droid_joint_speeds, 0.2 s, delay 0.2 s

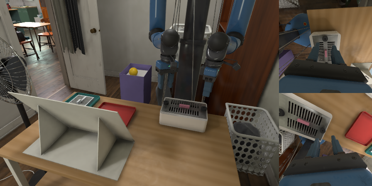R joints -22 -3 109 -1 -105 166, 394 -97 180, 2 -2 -100, 57 -82 3, 40. L joints -20 -2 108 0 -105 -83, 398 98 179, 1 0 -100, 97 -23 1, 40. Torso joints 832. Base. Camera 1150 4 562, -83 -25 -49, -29 96 0

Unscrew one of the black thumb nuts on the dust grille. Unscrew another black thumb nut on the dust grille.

[0.00, 0.02, -0.03, 0.02, -0.01, 0.02, 0.58, 0.01, 0.00, -0.02, 0.00, 0.01, -0.01, 0.57, 0.000, 0.000, 0.000, 0.00]
